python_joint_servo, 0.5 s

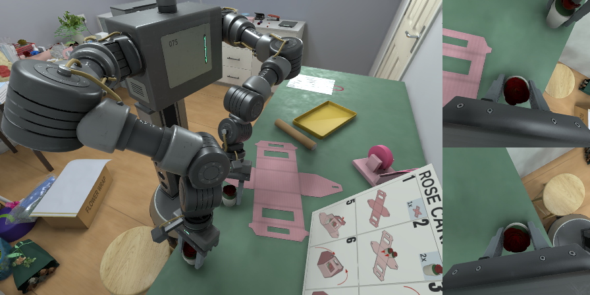R joints 108 37 -134 101 -69 1 60, 515 -402 25, 0 -26 -97, -100 0 0, 48. L joints 88 -16 -102 79 -55 -15 -58, 484 -214 27, 23 -40 -89, -87 -50 0, 48. Torso joints 713. Base. Camera 726 -519 585, -49 56 -67, 76 65 -2
right.servo_j([1.887, 0.643, -2.332, 1.755, -1.203, 0.022, 1.042])
right.gripper.move(0.048)
left.servo_j([1.538, -0.274, -1.779, 1.373, -0.965, -0.254, -1.021])
left.gripper.move(0.048)
torso.move(0.713)
base.move(0.000, 0.000, 0.000)

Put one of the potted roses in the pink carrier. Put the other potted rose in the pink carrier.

right.servo_j([1.954, 0.626, -2.342, 1.778, -1.216, 0.062, 1.010])
right.gripper.move(0.045)
left.servo_j([1.588, -0.247, -1.737, 1.425, -1.025, -0.256, -0.938])
left.gripper.move(0.045)
torso.move(0.711)
